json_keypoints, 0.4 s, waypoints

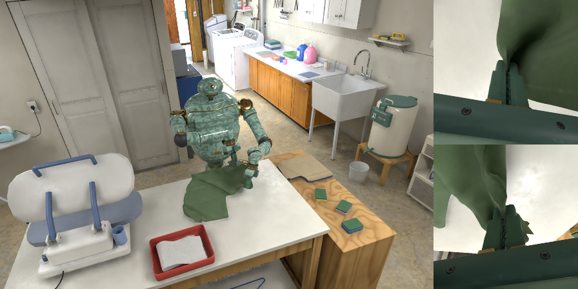R 409 58 151, 34 12 -93, -49 87 -7, 4. L 570 84 76, 14 -27 -95, -77 58 -28, 3. Base. Camera 1822 -317 1162, -85 16 -51, 23 97 -8
{"right": {"points": [367.9, 43.8, 262.5, 414.6, 47.5, 151.5, 403.0, 68.2, 149.8]}, "left": {"points": [553.3, 116.5, 190.6, 561.5, 90.5, 73.2, 578.9, 77.6, 79.4]}, "base": [0.0, 0.0, 0.000]}

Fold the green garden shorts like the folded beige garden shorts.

{"right": {"points": [399.1, -0.9, 283.5, 447.0, 2.7, 173.1, 436.3, 20.3, 171.0]}, "left": {"points": [558.5, 98.2, 202.5, 575.4, 69.0, 86.9, 589.7, 55.6, 94.3]}}
